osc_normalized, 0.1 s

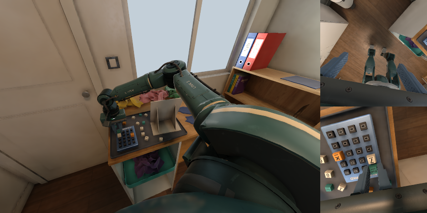R 518 -204 52, 0 0 -100, 46 89 0, 18. L 380 170 335, 0 0 -100, 0 -100 0, 110. Base. Head -48 36. Camera 88 -65 499, 54 -60 -59, -74 -67 0

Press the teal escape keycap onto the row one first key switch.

[0.000, 0.000, -0.011, 0.000, 0.000, 0.000, 0.81, 0.000, 0.000, 0.000, 0.000, 0.000, 0.000, -1.00, 0.000, 0.000, 0.000, 0.000, 0.000]
